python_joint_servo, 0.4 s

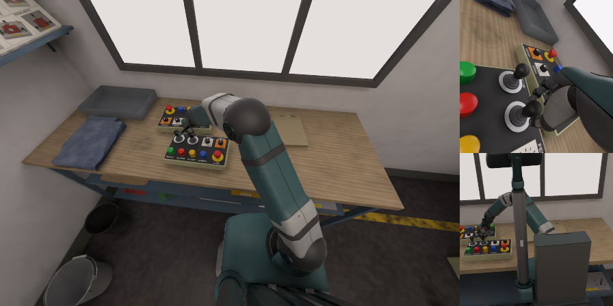R joints -41 42 88 14 0, 554 446 115, 0 0 -100, 76 65 0, 9, tips 2 29 123, 22 62 125, 7 45 70. Torso joints 607. Base. Camera 12 180 747, 57 5 -82, 9 -100 0
arm.servo_j([-0.711, 0.725, 1.532, 0.237, -0.003])
arm.gripper.move(0.009)
arm.move_thumb(0.002, 0.029, 0.123)
arm.move_index(0.022, 0.062, 0.125)
arm.move_middle(0.007, 0.045, 0.070)
torso.move(0.607)
base.move(0.000, 0.000, 0.000)

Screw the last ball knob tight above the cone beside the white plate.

arm.servo_j([-0.707, 0.723, 1.533, 0.238, -0.003])
arm.gripper.move(0.014)
arm.move_thumb(0.015, 0.024, 0.124)
arm.move_index(0.015, 0.068, 0.125)
